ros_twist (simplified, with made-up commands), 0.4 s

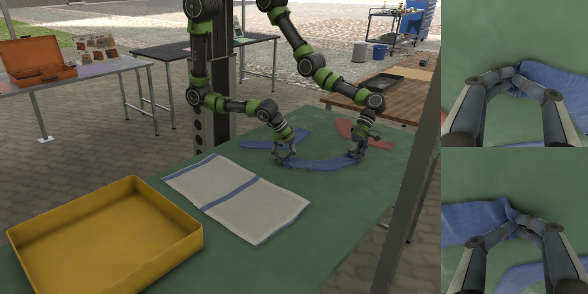R 445 -120 14, 3 1 -100, -85 -53 -3, 0, tips 0 -6 141, 12 8 144, -12 8 144. L 654 116 14, 0 -3 -100, -14 -99 3, 0, tips 0 4 140, 12 -8 144, -12 -9 144. Base. Camera 1119 -1115 705, -65 60 -47, 69 72 -3

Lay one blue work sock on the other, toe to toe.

right_twist: {linear: {x: 0.001, y: 0.000, z: 0.040}, angular: {x: 0.00, y: 0.00, z: 0.00}}
right_gripper: {position: 0.000}
right_thumb: {thumb_x: 0.000, thumb_y: 0.005, thumb_z: 0.000}
right_index: {index_x: 0.000, index_y: -0.006, index_z: -0.003}
right_middle: {middle_x: 0.000, middle_y: -0.006, middle_z: -0.003}
left_twist: {linear: {x: -0.001, y: 0.000, z: 0.042}, angular: {x: 0.00, y: 0.00, z: 0.00}}
left_gripper: {position: 0.000}
left_thumb: {thumb_x: 0.000, thumb_y: -0.007, thumb_z: -0.002}
left_index: {index_x: 0.000, index_y: 0.005, index_z: -0.001}
left_middle: {middle_x: 0.000, middle_y: 0.005, middle_z: -0.001}
cmd_vel: {linear: {x: 0.000, y: 0.000}, angular: {z: 0.000}}
